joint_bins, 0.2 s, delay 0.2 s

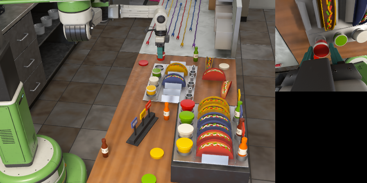R joints -86 79 93 87 -79 -86 12, 719 326 933, 0 0 -100, -22 -98 0, 52. Torso joints 459. Base. Camera 595 -1459 1917, -1 82 -57, 100 -2 -4

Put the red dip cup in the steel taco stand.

128 124 130 125 131 131 129 139 128 128 128 128
